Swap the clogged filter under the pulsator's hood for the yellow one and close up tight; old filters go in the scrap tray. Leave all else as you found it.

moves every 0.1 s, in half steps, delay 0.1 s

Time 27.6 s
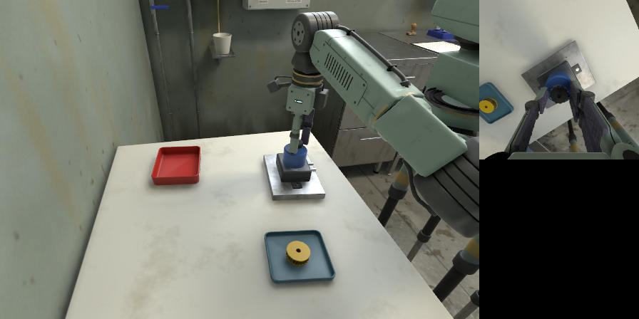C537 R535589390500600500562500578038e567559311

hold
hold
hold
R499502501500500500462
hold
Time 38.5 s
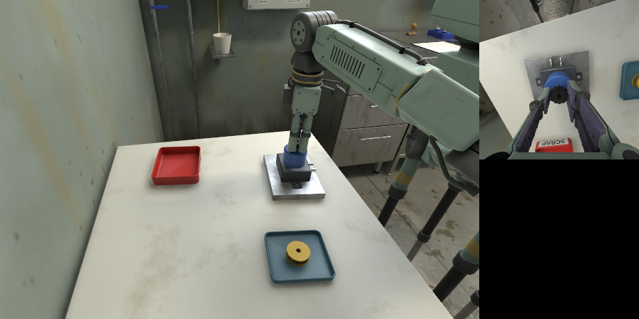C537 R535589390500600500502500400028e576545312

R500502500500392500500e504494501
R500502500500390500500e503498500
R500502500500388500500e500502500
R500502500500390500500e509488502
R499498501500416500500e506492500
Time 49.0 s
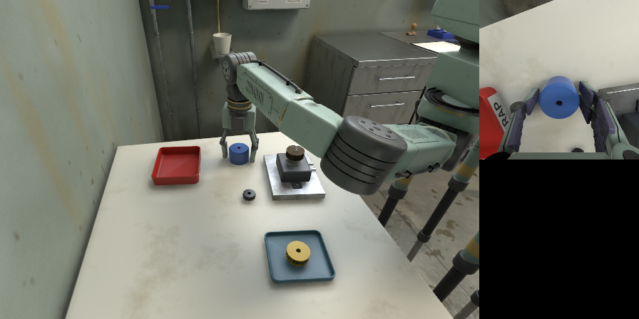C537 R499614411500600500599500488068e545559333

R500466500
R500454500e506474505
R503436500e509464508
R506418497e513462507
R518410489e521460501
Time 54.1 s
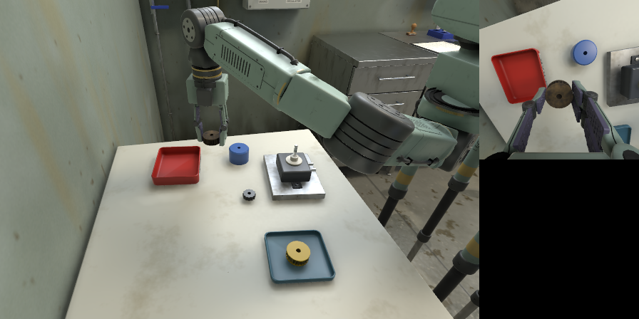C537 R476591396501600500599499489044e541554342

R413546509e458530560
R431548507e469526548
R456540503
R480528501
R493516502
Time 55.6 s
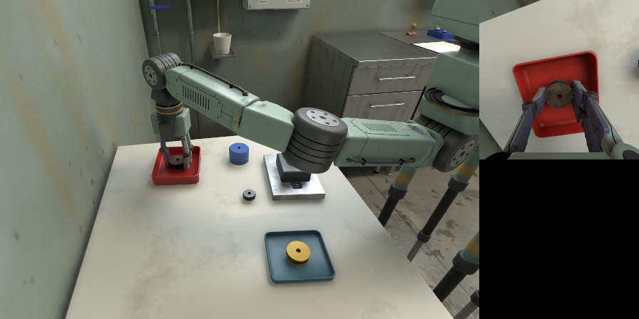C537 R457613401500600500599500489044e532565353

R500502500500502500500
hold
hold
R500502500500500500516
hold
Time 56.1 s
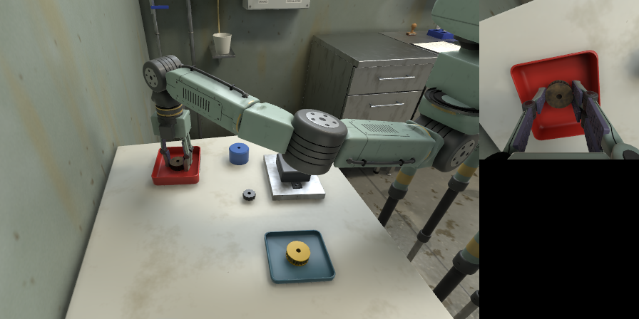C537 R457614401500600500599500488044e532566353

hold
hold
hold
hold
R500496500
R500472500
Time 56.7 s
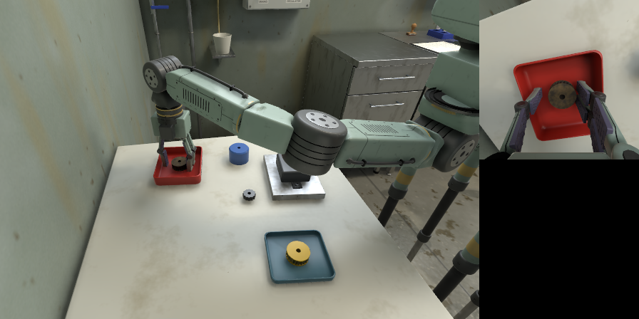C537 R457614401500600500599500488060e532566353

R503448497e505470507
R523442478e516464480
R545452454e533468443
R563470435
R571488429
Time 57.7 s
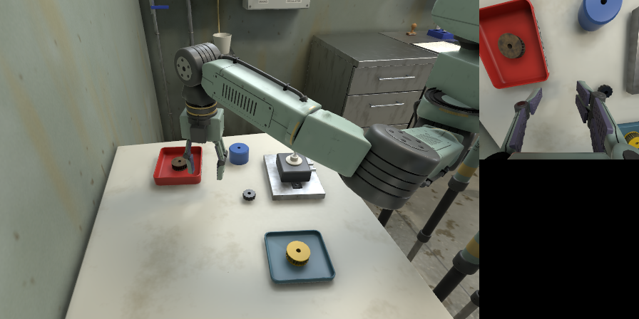C537 R481601377499600500599501488060e553558324

R576502423e578508436
R575500425e580508443
R576500423e584508447
R575500425e587508453
R575500425e589506460
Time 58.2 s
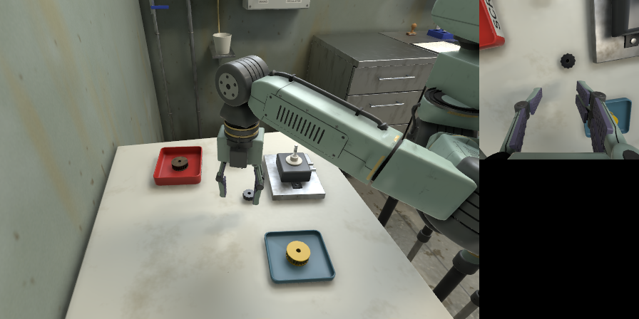C537 R504601354499600500599501488060e580560304

R576500423e602484469
R575502428e604484476
R572504431e593502479
R565508435e581516483
R546512453
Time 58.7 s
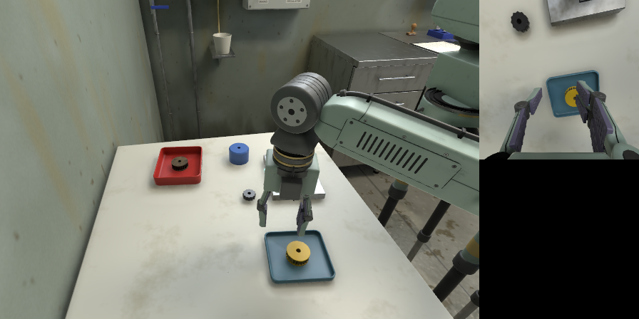C537 R524602335499600500599501488060e606560297

R529516472
R512514487
R503510494
hold
hold
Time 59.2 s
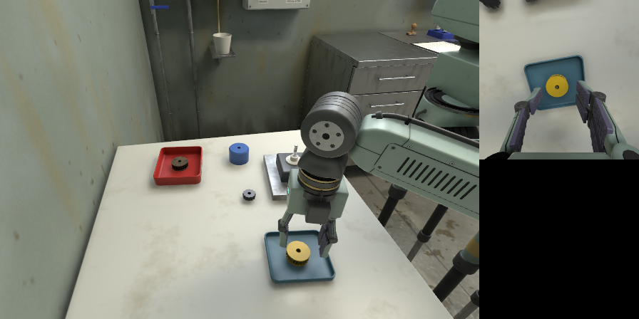C537 R529605329500600500599500488060e611563296

hold
R496520502
R492540503
R494542503
R499530501
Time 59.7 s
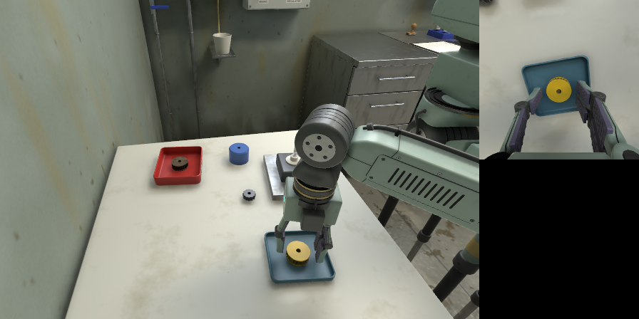C537 R528612330500600500599500488060e610566295

R500516500
hold
R500500500
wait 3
R500500500500500500481
hold
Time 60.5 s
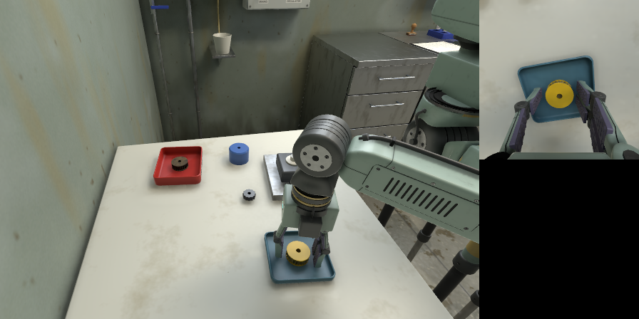C537 R528614330500600500599500488060e610567295

hold
hold
hold
hold
R500492500
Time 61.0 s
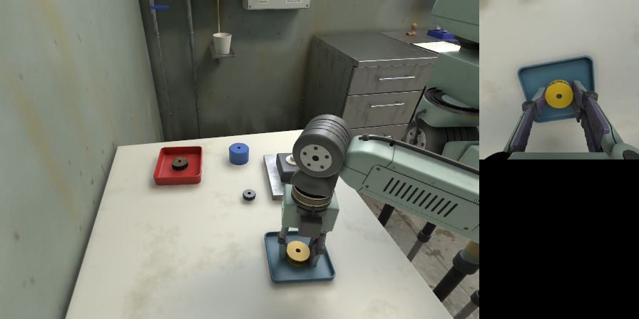C537 R528614330500600500599500488044e610567295

R500478500
R500456500e499470507
R500432500
R502412507
R502404518
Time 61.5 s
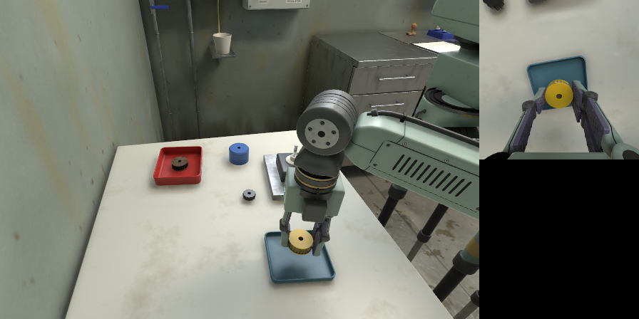C537 R528602330500600500599500488044e610562296

R504410539e482446519
R505428565e477446522
R508456586e473456521
R510482599e468466520
R511496603
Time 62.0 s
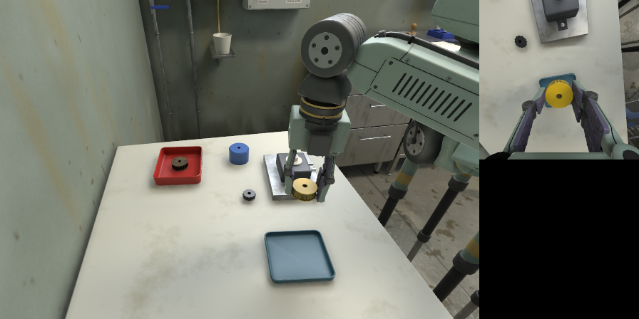C537 R530583349500600499599500488044e603547302

R510500604
R510502604e444486519
R511502609e431494521
R511502603e436486528
R511502597e432492530
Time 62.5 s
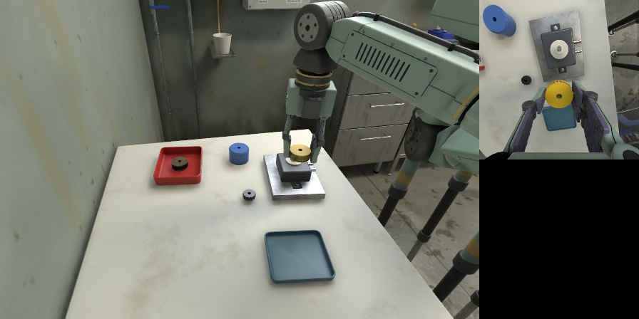C537 R533583377500600499599500488044e588542309

R509506582e433506525
R505514556e453508519
R502514527
R502510510
R499506501
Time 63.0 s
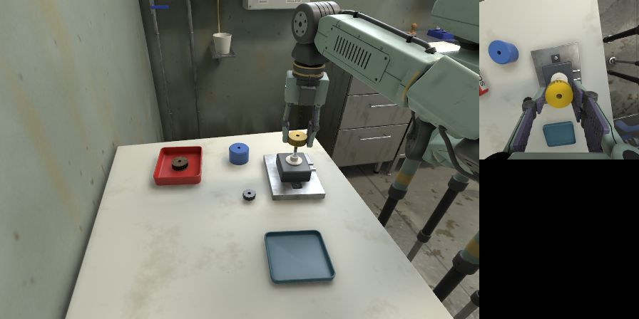C537 R534586390500600500599500488044e578542313

R499504499
hold
R500500500
hold
R500502500
R501506501500498500500
R501510501
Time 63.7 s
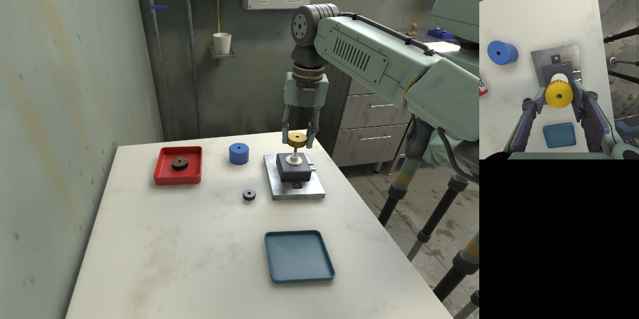C537 R534586390500600500599500488044e578543313

R500512500
R500518500
R500524500
R500528500
R500530500
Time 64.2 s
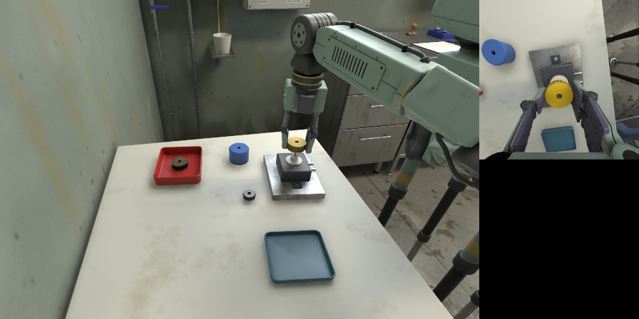C537 R534591390500600500599500489044e578544312

R500526500
R500518500
R500508500
hold
hold
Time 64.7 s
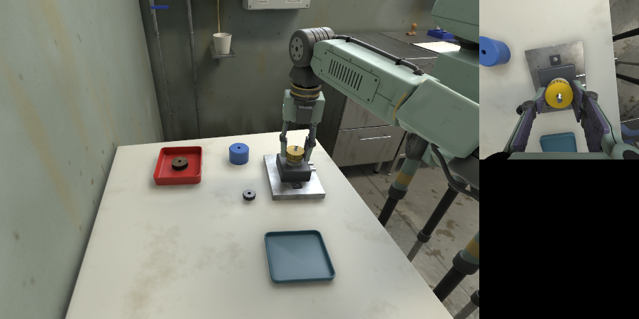C537 R534596390500600500599500489044e577546311

R500502500500500500530
hold
hold
hold
R500498500
hold
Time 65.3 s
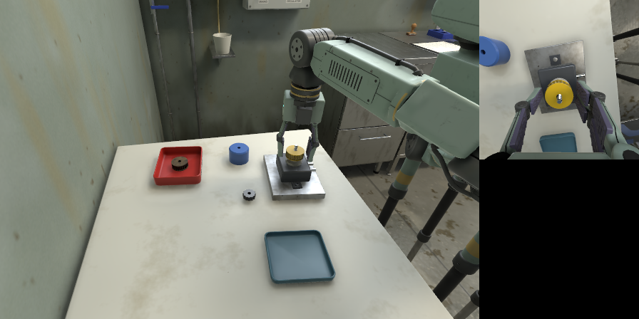C537 R534597390500600500599500489063e577546311

hold
hold
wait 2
R500494500
R500482500
R500468500
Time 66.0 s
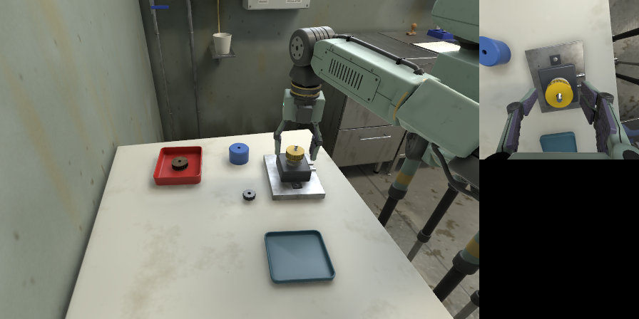C537 R534595390500600500599500489074e577546311

R500452500
R481450512
R446460532
R417476549e416502553
R406492555e406514560
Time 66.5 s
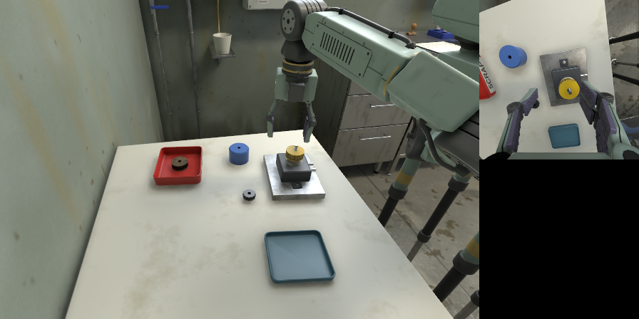C537 R524584396500600500599500489074e568542319

R405506556500500500500
R405514556
R417534549
R436562536
R460572523
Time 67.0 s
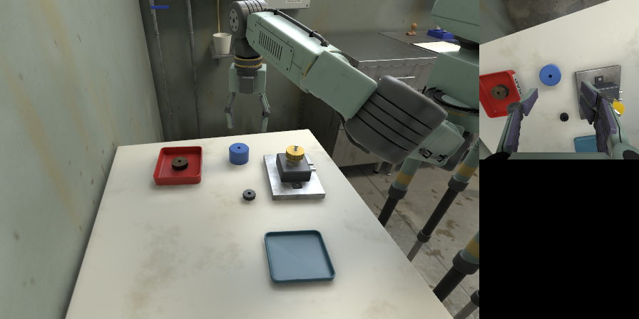C537 R502591409501600500599499489074e549546335

R482562511e486524501
R494542503e497512494
R500520500
R500508500
hold
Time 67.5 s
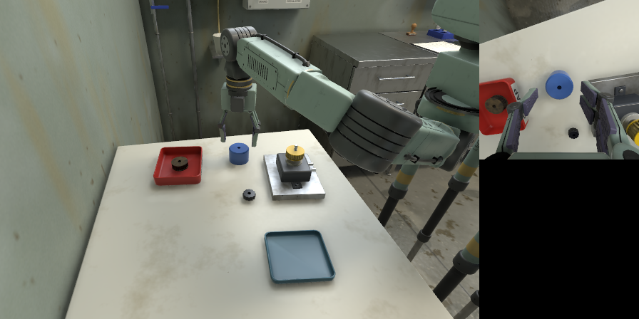C537 R499600411500600500599500489074e547550335

hold
hold
R500518500
R500536500
R500550500
R500552500
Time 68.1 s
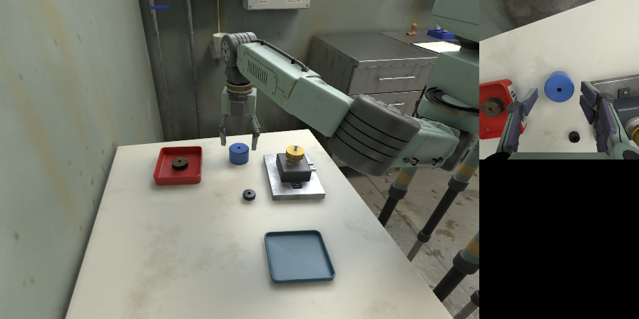C537 R499604411500600500599500489074e546552335

R500542500
R500526500
R500512500
hold
hold
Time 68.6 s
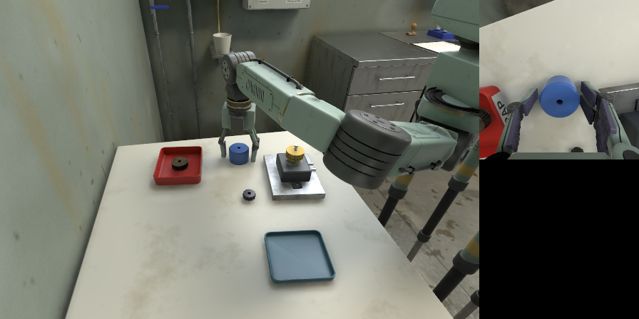C537 R499614411500600500599500489074e545557333

hold
R500500500500502500478
hold
hold
hold
hold
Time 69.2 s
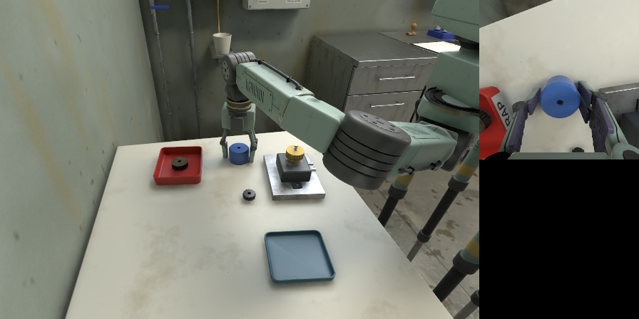C537 R499614411500600500599500488057e545557333

hold
hold
hold
R500496500
R500490500
R500474500e506482503
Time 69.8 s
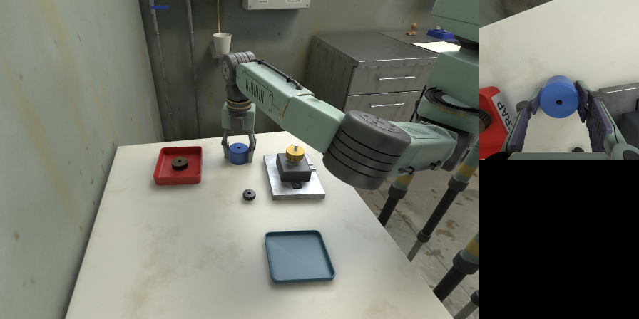C537 R499613411500600500599500488056e545556334

R501452499e509472505
R503428497e512468505
R506412497e514462508
R514406491e521458503
R530410482e529460492
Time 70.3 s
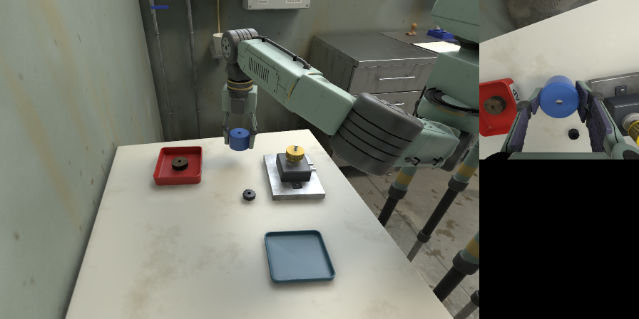C537 R500598411500600500599500488056e548549335

R550430470e539470473
R569456458e551480454
R580480452e559494442
R587494450e564502439
R584502450
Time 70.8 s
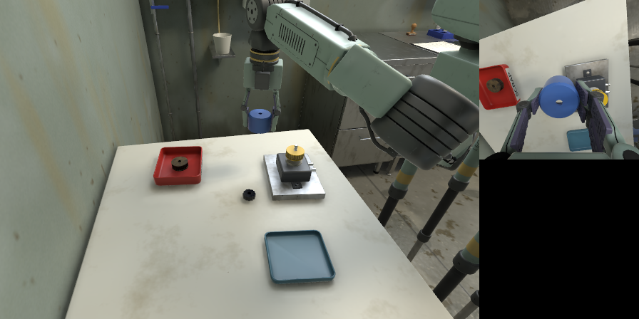C537 R515582402499600500599501488056e560542326

R580504452
R565508462
R546514474
R524516486
R508512494
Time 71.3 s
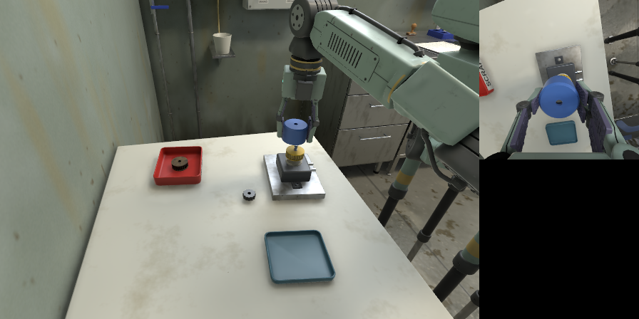C537 R533583390499600500599501488056e574545313

R501508499
hold
hold
hold
R500520500
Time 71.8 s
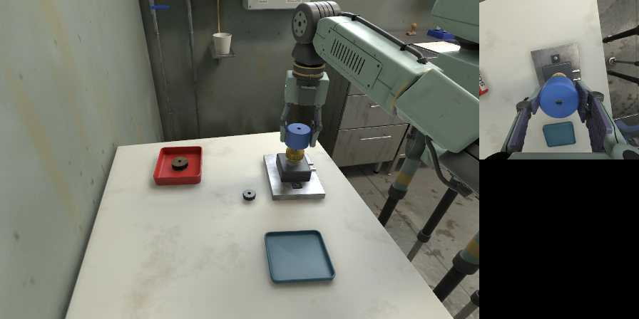C537 R534585390500600500599500488056e575546312

R500540500
R500548500
R501546501
R500534500
R500520500
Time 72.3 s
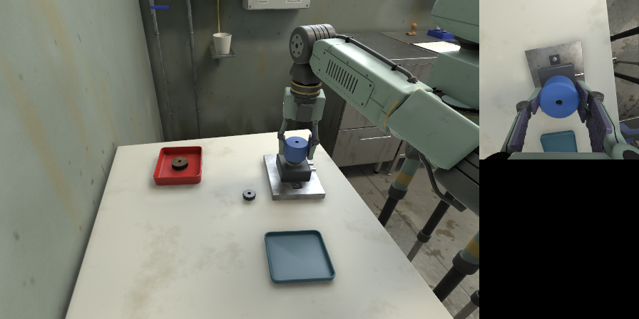C537 R535596390500600500599500488056e574551310

R500514500
R500514500
R500512500
R500508500
R500504500
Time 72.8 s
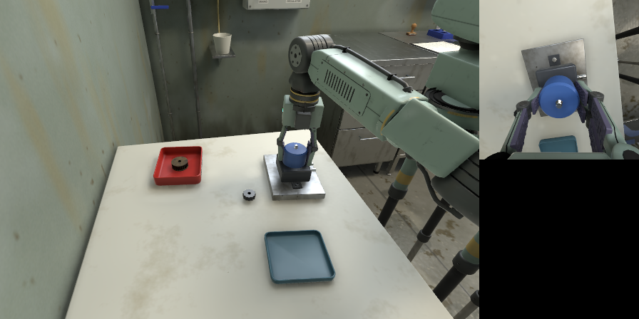C537 R535600390500600500599500488056e574553310

hold
hold
R500502500500500500512
hold
hold
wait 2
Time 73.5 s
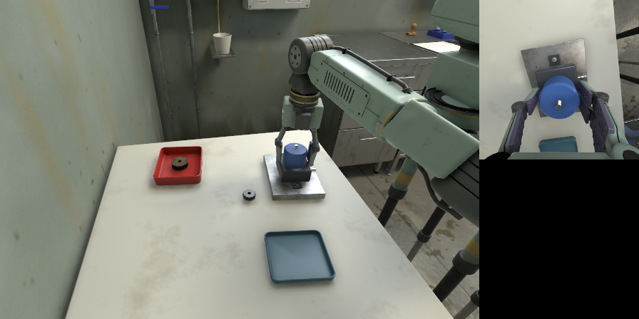C537 R535600390500600500599500488068e574553310

hold
R500492500
R500476500
R500454500
R500432500
R481432488e505472510
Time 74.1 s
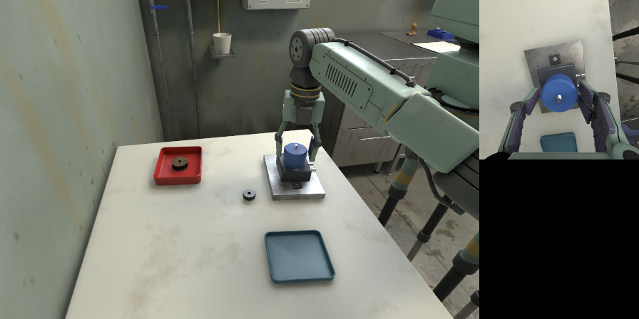C537 R535593390500600500599500488068e574549311

R448452465e500488506
R422478449e492508500
R410494441e485514502
R413514441
R419540444
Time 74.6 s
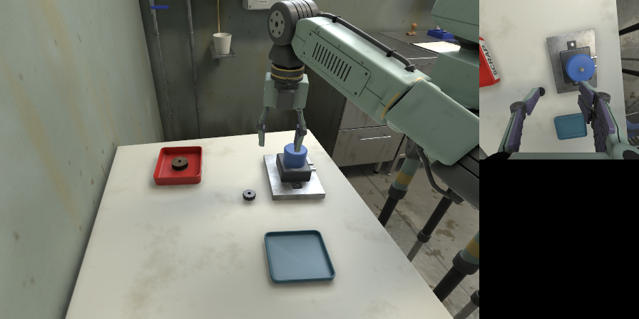C537 R517584379501600500599499488068e572550312

R436566457
R459588473
R481586488
R494564497e502528489
R500540500e504514493
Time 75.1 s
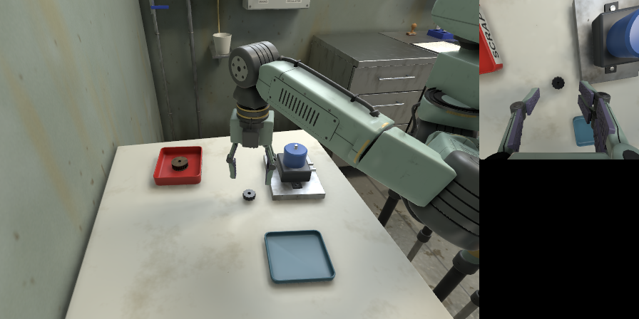C537 R506602371501600500599499488068e569561309

R500522500e504506496
hold
R500502500
hold
hold
